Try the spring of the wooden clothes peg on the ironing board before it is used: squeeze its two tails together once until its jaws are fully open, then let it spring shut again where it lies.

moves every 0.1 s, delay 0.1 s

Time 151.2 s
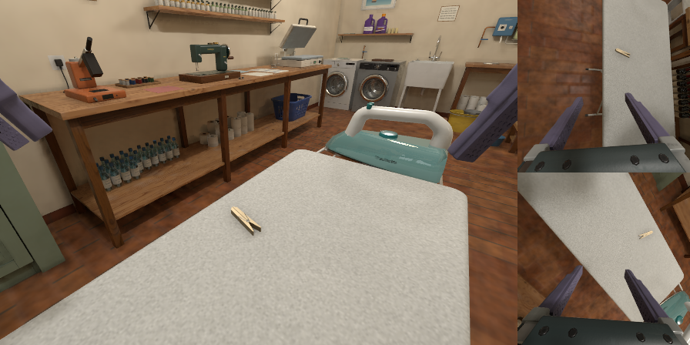C528 R534518276473595518485477596080e572476216 L438521311544589513580468449080e391492258

hold
Le502504501
Le505509503
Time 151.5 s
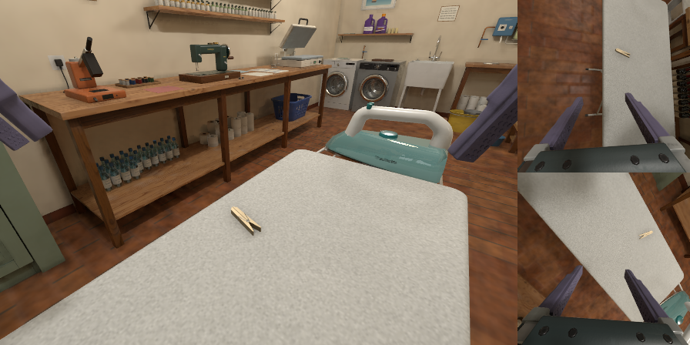C528 R534518276473595518485477596080e572476216 L438521311544589513580468449080e391492258

Le507513505
Le509515506
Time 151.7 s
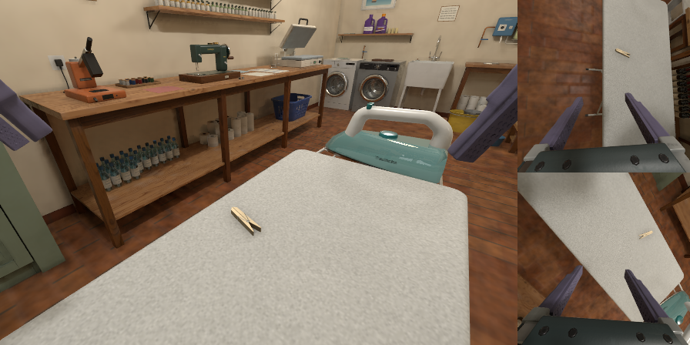C528 R534518276473595518485477596080e572476216 L438521311543589513580468449080e392494258

Le510515506
L501502500500499500466e509513505
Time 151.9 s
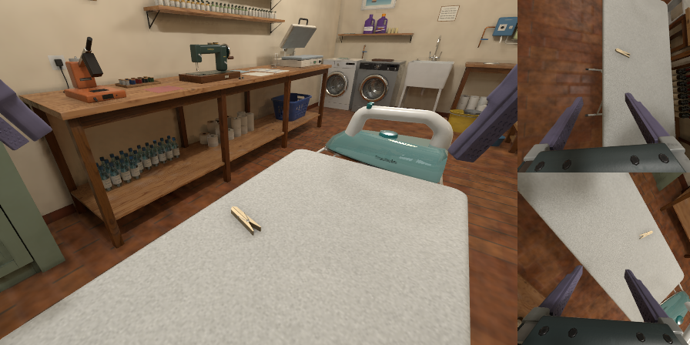C528 R534518276473595518485477596080e572476216 L438521311544589513580468449080e394497259

L504506501499497501500e505508502
L507511501499494502500
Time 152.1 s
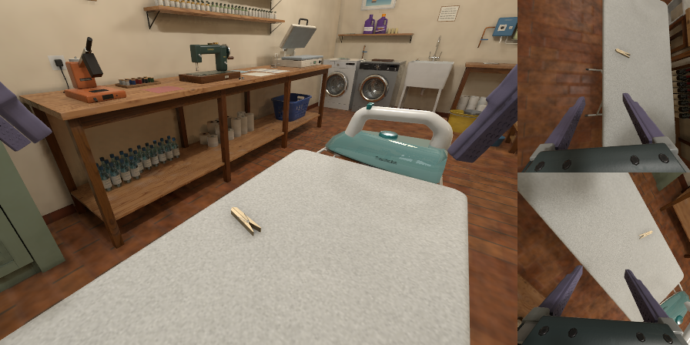C528 R534518276473595518485477596080e572476216 L438522311544589513580468450067e396499260

L512516503498491503500
L516521504497487504500
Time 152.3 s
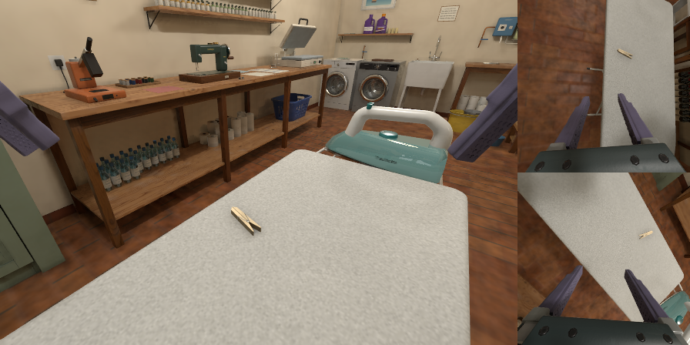C528 R534518277473595518485477596080e572476216 L440524311541590514583469454049e396500260

L522525505497484504500
L526526506497482505500
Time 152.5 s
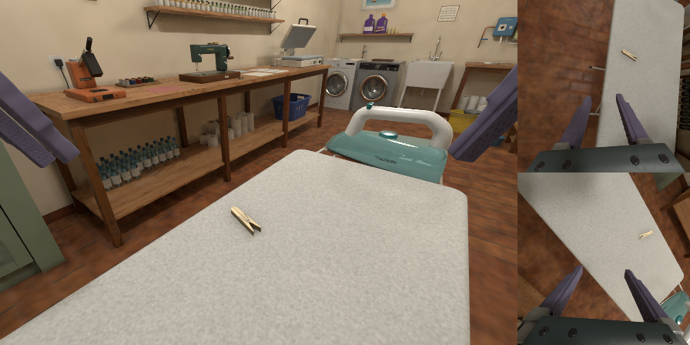C528 R534518277473595518485477596080e572476216 L443528312537591516588471463046e396501260

L530525506497482505500
L531522507496482505500
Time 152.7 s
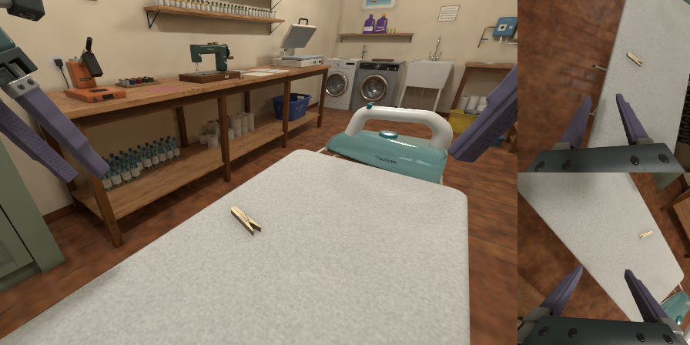C528 R534518276473595518485477596080e572476217 L448534313532593518593473474046e397501262

L533520507496481504500
L532518507497482504500
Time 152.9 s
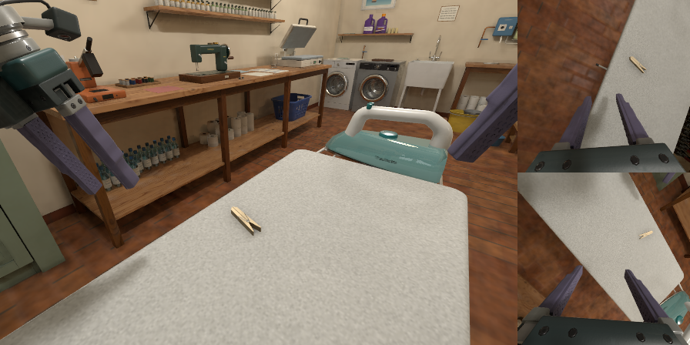C528 R534518276473595518485477596080e572476216 L455538314526595519596476486046e398499267

L529515506497483504500e520492533
L527513506497484504500e529508528
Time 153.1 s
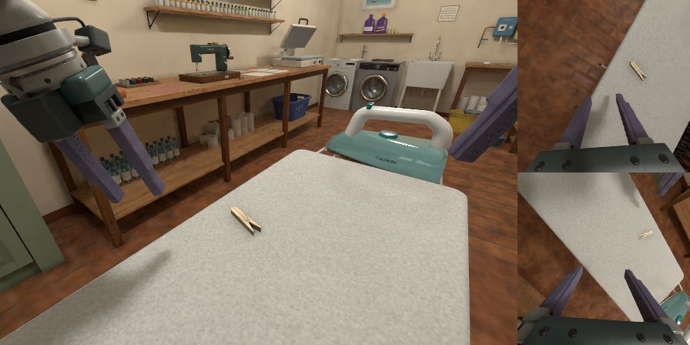C528 R534518276473595518485477596080e572476216 L461542315521596520598479499046e401495274

L530512506497483504500
L534512506497483505500
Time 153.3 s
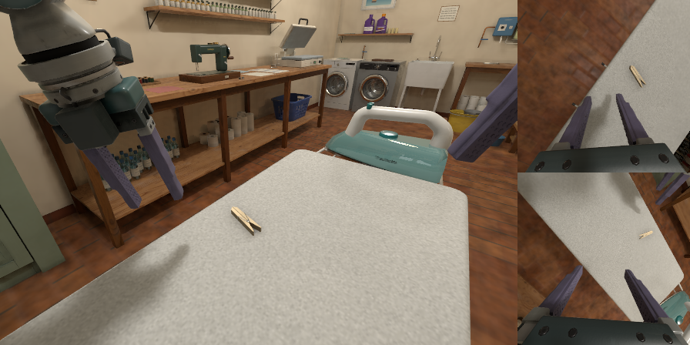C528 R534518276473595518485477596080e572476216 L466544316516597520598482510046e406496279

L537511506497482505500
L538510507496482505500e553512520
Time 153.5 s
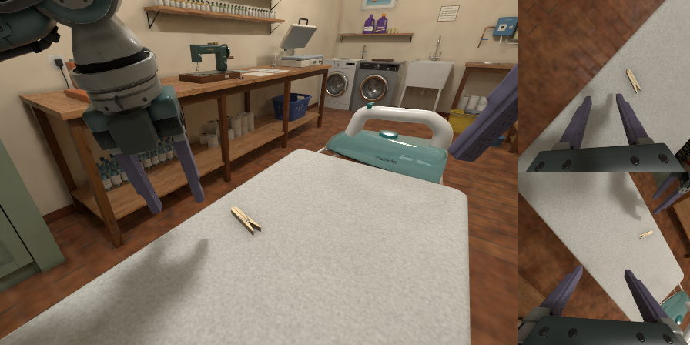C528 R534518277473595518485477596080e572476216 L473547318510598519597486522046e415501284

L537508506496481505500e550501519
L537507507497481505500e548494518
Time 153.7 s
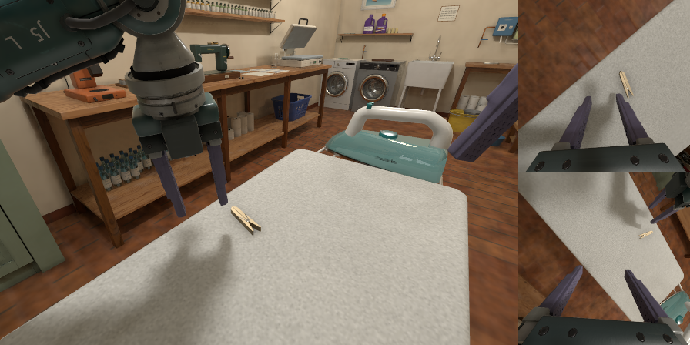C528 R534518276473595518485477596080e572476217 L480549319504599517593491534046e426505287

L535506505497483504500e545493513
L531505505498485504500e541491510
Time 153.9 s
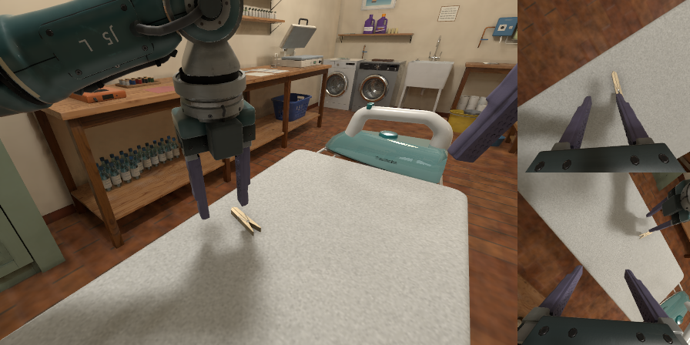C528 R534518276473595518485477596080e572476216 L488550320498599515588495546046e436504291

L523502504498489503500e532491506
L516501503499492502500e521492504
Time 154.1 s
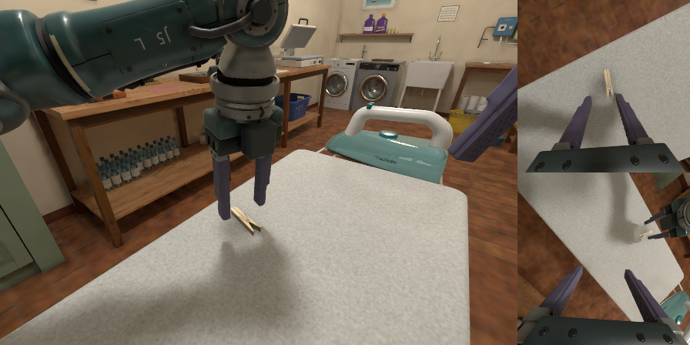C528 R534518277473595518485477596080e572476216 L493551321494599513584498555046e444502293

L510501502e513494503
L505501501500498500500e505496502
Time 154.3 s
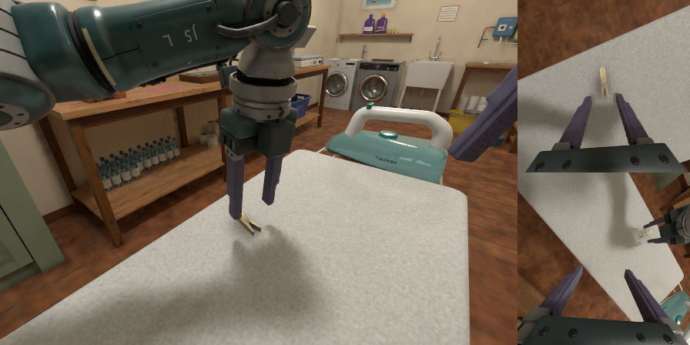C528 R534518277473595518485477596080e572476216 L496551321492599511581500559046e449500294

L503500500e501497501
L501500500500499500500
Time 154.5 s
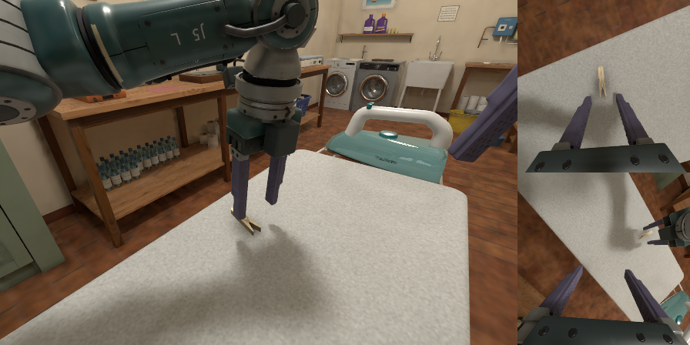C528 R534518276473595518485477596080e572476216 L497551321492599511580500560046e451499294

hold
hold
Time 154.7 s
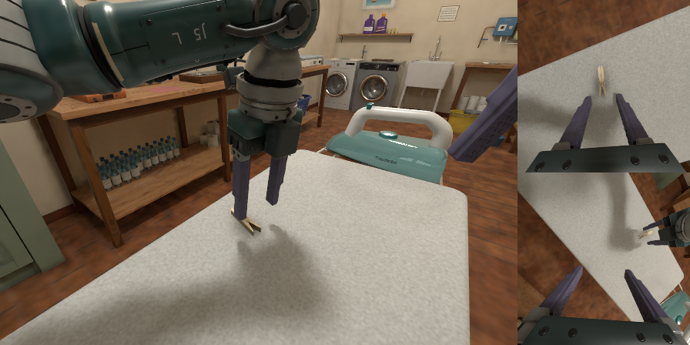C528 R534518277473595518485477596080e572476216 L497551321491599511580500560046e451499294

hold
L500506499500500500479
L500512497
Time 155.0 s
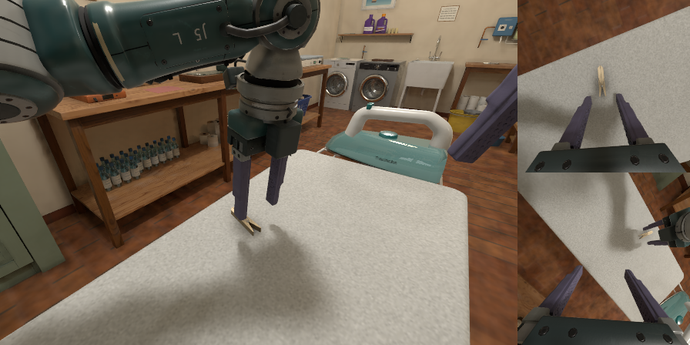C528 R534518276473595518485477596080e572476216 L497551321492599511580500560046e451499294

L500518497
L500519497
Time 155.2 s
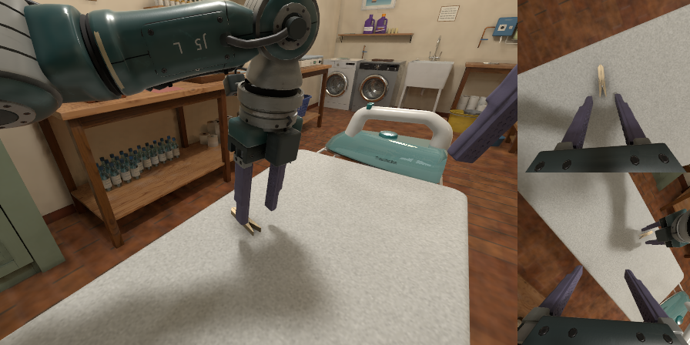C528 R534518276473595518485477596080e572476216 L497554321491599511580500560037e451500294

L500518499
L500515499
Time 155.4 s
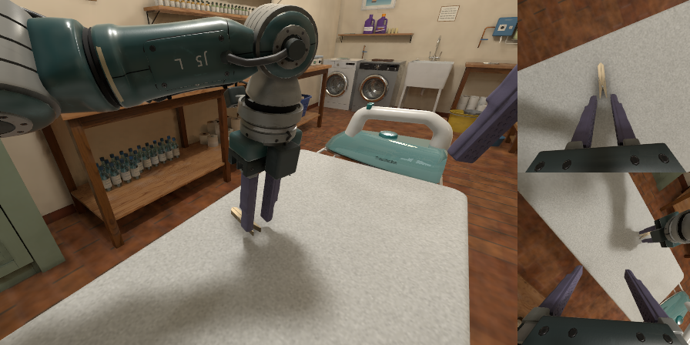C528 R534518276473595518485477596080e572476216 L497558320491599511580500560025e451501293

L500509500
L500504500
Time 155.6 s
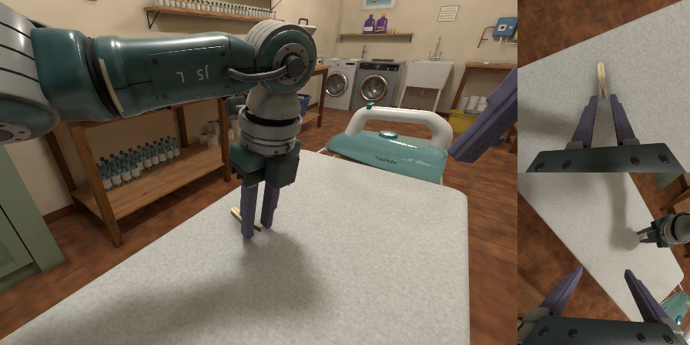C528 R534518276473595518485477596080e572476216 L497561320491599511580500560025e451502292

L500502500
hold
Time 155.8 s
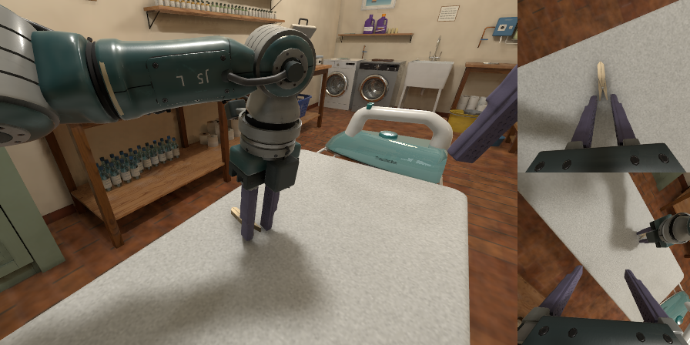C528 R534518277473595518485477596080e572476216 L497561320491599511580500560025e451503292

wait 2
L500500500500501500475
hold
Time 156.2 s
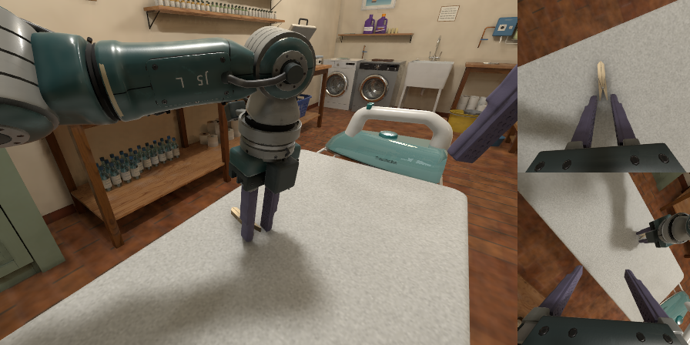C528 R534518276473595518485477596080e572476216 L497562320491599511580500560025e451503292

hold
hold
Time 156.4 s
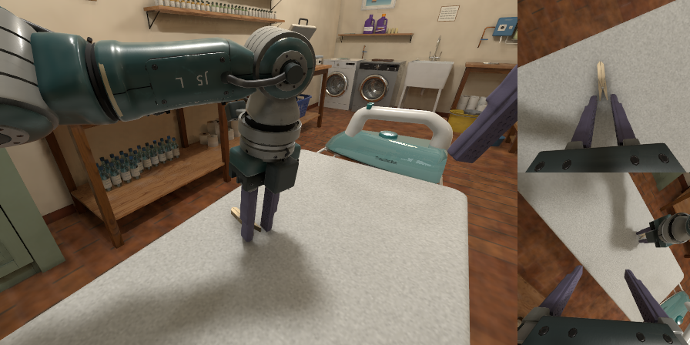C528 R534518276473595518485477596080e572476216 L497562320492599511580500559025e451503292

hold
hold
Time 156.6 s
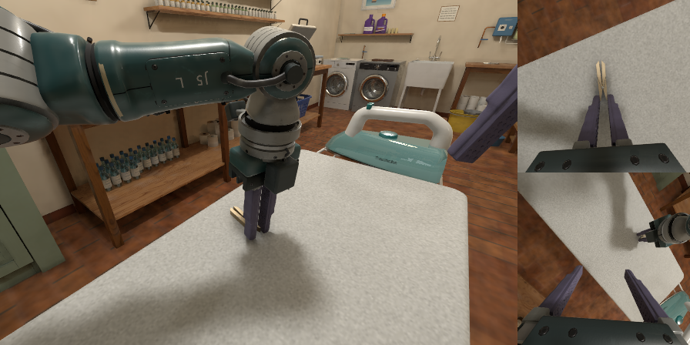C528 R534518276473595518485477596080e572476216 L497562320492599511580500559010e451503292

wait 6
L500500500500500500540
L500500500500500500540
L500500500500500500540
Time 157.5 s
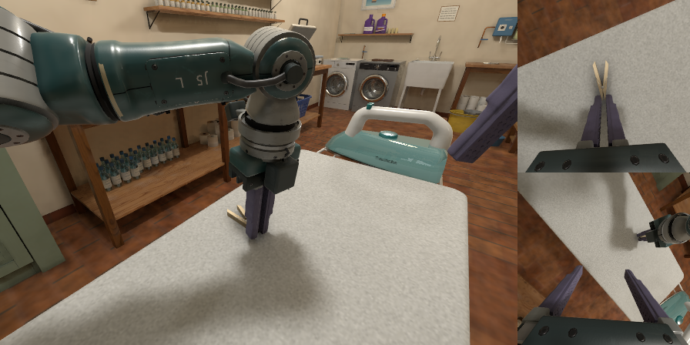C528 R534518276473595518485477596080e572476216 L497562320492599511580500559008e451503292

L500500500500500500540
L500500500500500500540
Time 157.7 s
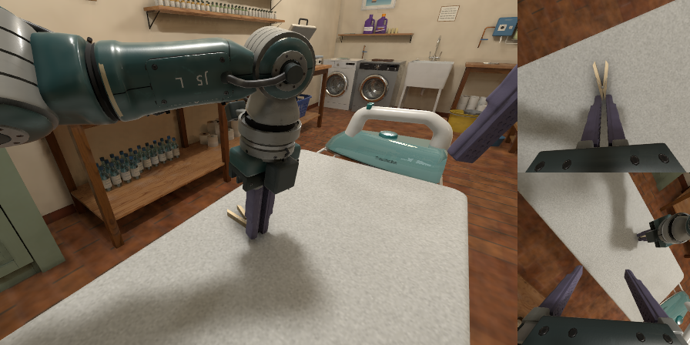C528 R534518276473595518485477596080e572476216 L497562320492599511580500559016e451503292

L500500500500500500540
L500500500500500500540
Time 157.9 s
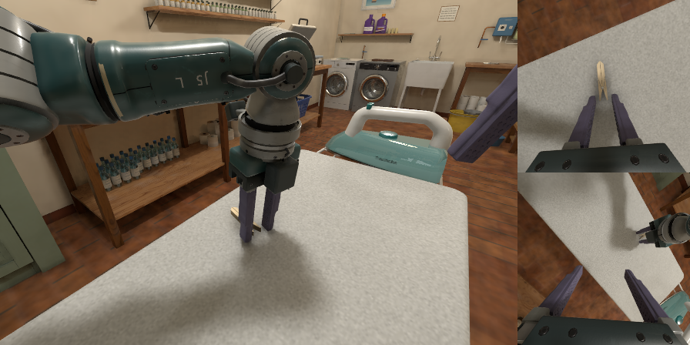C528 R534518276473595518485477596080e572476216 L497562320492599511580500559034e451503292

L500500500500500500540
L500500500500500500533
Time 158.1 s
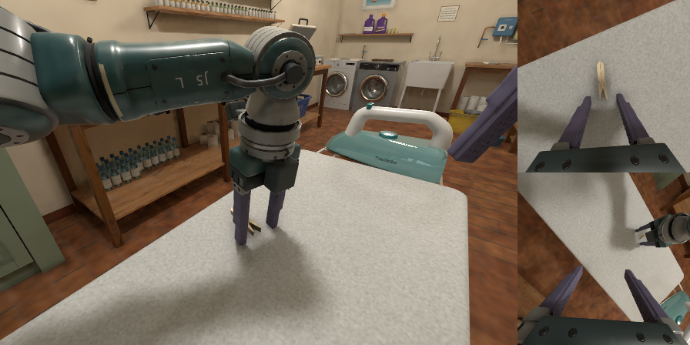C528 R534518276473595518485477596080e572476216 L497562320492599511580500559049e451503292

hold
hold
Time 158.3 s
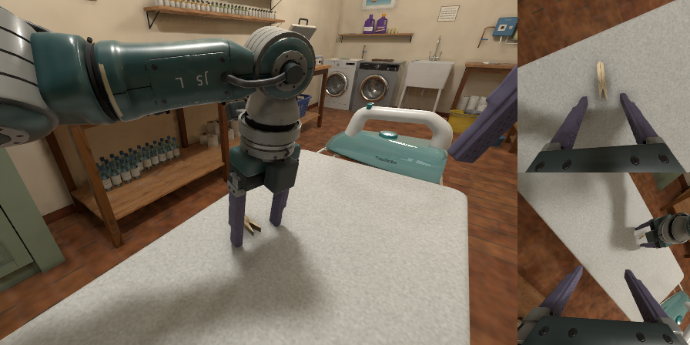C528 R534518276473595518485477596080e572476216 L497562320492599511580500559071e451503292

hold
hold
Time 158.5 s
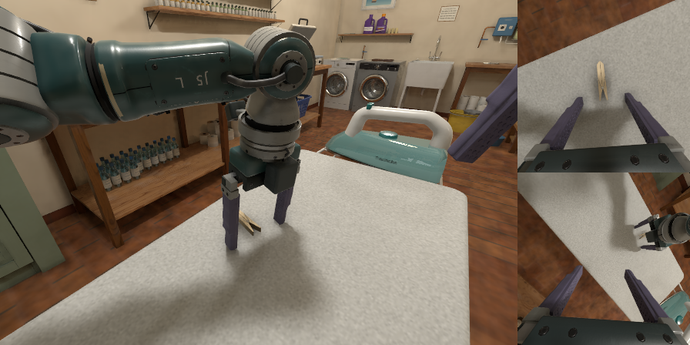C528 R534518276473595518485477596080e572476216 L497562320492599511580500559080e451503292

hold
L499491498
L498477495
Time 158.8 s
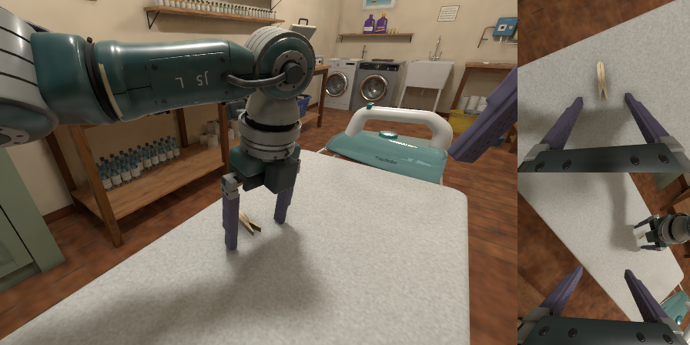C528 R534518276473595518485477596080e572476216 L497562320492599511580500559080e451503292

L496462490e490488508
L493454483e486479512
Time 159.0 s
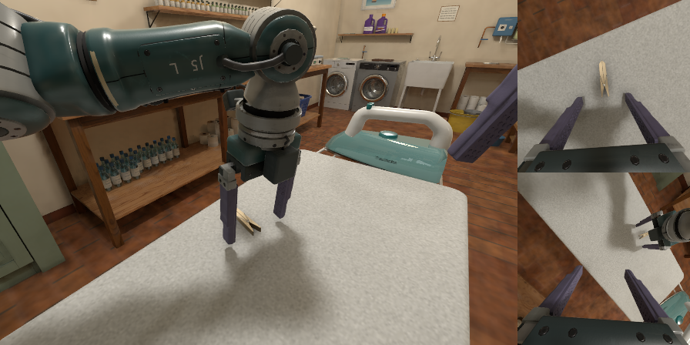C528 R534518276473595518485477596080e572476216 L497556319492599511580500559080e450502293

L490455476e484475513
L489462473e485475511
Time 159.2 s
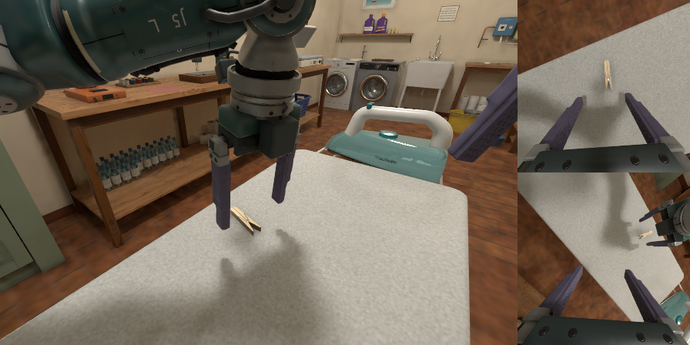C528 R534518276473594518485477596080e572476216 L495546315492599512581499559080e447498295

L491475478e490482507
L495488488e495489504
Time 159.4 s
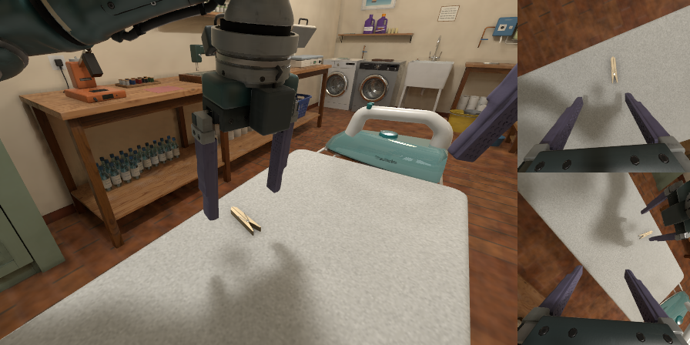C528 R534518276473594518485477596080e572476216 L493539310492599512581499559080e444493297

L498496496e499497501
Le500500500
